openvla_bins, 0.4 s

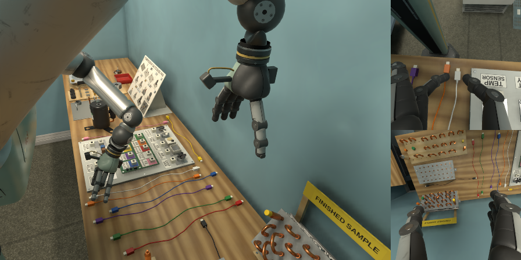R 96 -1 550, -5 85 53, -38 -50 78, 126, tips 0 -75 145, 23 74 147, 0 74 147, -23 74 147. L -392 217 1020, -51 85 16, -45 -42 79, 25, tips 0 22 145, 23 -97 134, 0 -20 147, -23 -97 134. Base. Camera 807, 5 -85 -53

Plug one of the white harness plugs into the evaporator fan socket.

128 128 128 128 128 128 255 128 128 128 128 128 128 128 128 128 128 128 128 125 149 142 129 123 127 50 128 128 128 128 127 127 128 128 128 128 127 127 128 128 128
